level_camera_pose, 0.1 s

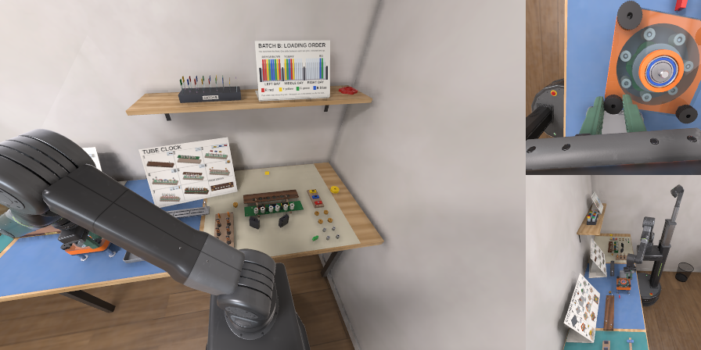R -616 614 324, 0 100 0, -38 0 92, 25. Base. Head -9 41. Camera 723, 0 66 75, 100 0 0
R346653331500600500462500592025 B500500500 E500500

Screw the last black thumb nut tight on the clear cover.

R346653331500600500465500594019
